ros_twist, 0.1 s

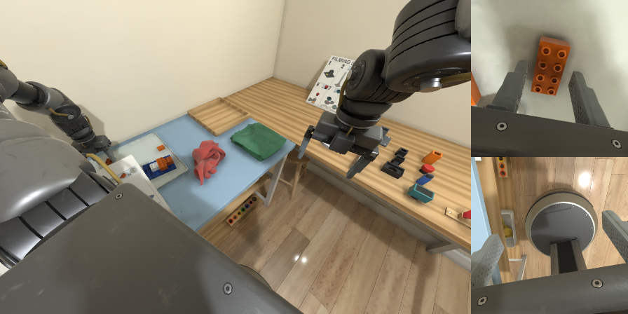R 456 -11 263, 0 0 -100, 0 -100 0, 110. L 194 773 40, 0 0 -100, 72 -69 0, 46. Base. Camera 117 43 570, 57 36 -74, 54 -84 0

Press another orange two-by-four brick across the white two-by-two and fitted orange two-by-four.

right_twist: {linear: {x: 0.000, y: 0.000, z: 0.000}, angular: {x: 0.00, y: 0.00, z: 0.00}}
right_gripper: {position: 0.110}
left_twist: {linear: {x: 0.003, y: -0.006, z: -0.054}, angular: {x: -0.01, y: 0.00, z: 0.10}}
left_gripper: {position: 0.046}
cmd_vel: {linear: {x: 0.000, y: 0.000}, angular: {z: 0.00}}
